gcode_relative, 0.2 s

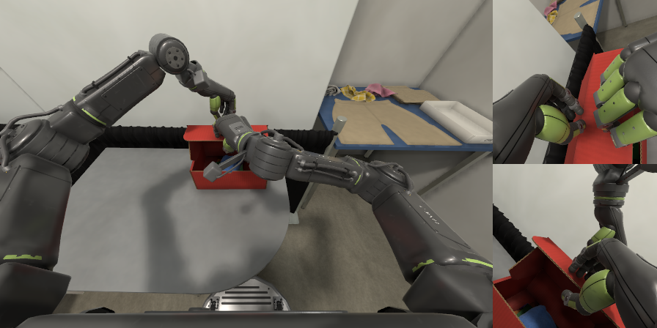R 469 68 1052, 50 29 -81, 71 40 58, 29, tips 15 25 124, 21 69 125, 4 69 125, -13 70 122, -28 71 109. L 554 68 1063, -1 0 -100, -59 81 0, 7, tips 15 -35 124, 21 -57 126, 4 -57 125, -12 -58 122, -28 -60 109. Base. Head 0 48. Camera 101 0 1361, 67 0 -74, 0 -100 0

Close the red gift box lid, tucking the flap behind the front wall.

T1 G91 G1 X-3.4 Y0.8 Z-10.5 A0.8 B-1.7 C-1.8 S28.6
T2 G91 G1 X0.3 Y-0.1 Z-1.1 A0.0 B0.0 C0.0 S6.1
